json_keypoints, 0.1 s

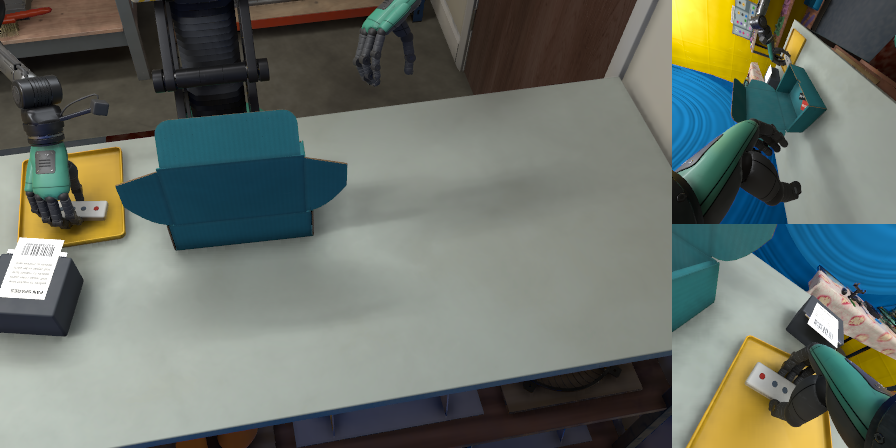R 516 -258 820, 1 6 -100, 99 -15 0, 34, tips 15 20 124, 21 69 126, 4 70 125, -12 70 122, -28 65 109. L 461 325 1012, 53 11 -84, -19 98 1, 54, tips 15 -12 125, 21 -82 125, 4 -82 125, -13 -83 122, -28 -85 109. Base. Camera 1354 64 1885, -56 11 -82, 18 98 1
{"right": {"points": [515.3, -265.8, 939.3, 489.4, -254.2, 819.6, 543.2, -262.1, 819.5], "thumb": [15.3, 20.3, 124.4], "index": [20.9, 69.3, 125.6], "middle": [3.6, 70.1, 125.1], "ring": [-12.2, 69.8, 121.9], "little": [-27.8, 65.3, 109.2]}, "left": {"points": [397.8, 312.2, 1113.5, 454.1, 361.6, 1012.6, 467.9, 288.5, 1011.9], "thumb": [14.9, -12.3, 124.6], "index": [21.1, -81.7, 125.4], "middle": [3.9, -81.7, 125.1], "ring": [-12.7, -82.6, 121.6], "little": [-27.5, -84.8, 108.7]}, "base": [0.0, 0.0, 0.000]}

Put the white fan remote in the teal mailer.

{"right": {"points": [515.4, -265.8, 939.4, 496.8, -255.2, 819.7, 535.9, -261.0, 819.7], "thumb": [16.1, 33.7, 122.2], "index": [20.4, 60.8, 123.6], "middle": [3.7, 68.4, 124.5], "ring": [-11.8, 68.4, 121.6], "little": [-28.0, 65.5, 109.2]}, "left": {"points": [397.8, 312.4, 1113.5, 454.0, 361.6, 1012.5, 467.9, 288.6, 1012.0], "thumb": [15.1, -12.0, 124.6], "index": [21.1, -81.3, 125.5], "middle": [3.9, -80.9, 125.1], "ring": [-12.8, -83.2, 121.6], "little": [-27.6, -84.8, 108.7]}, "base": [0.0, 0.1, 0.000]}
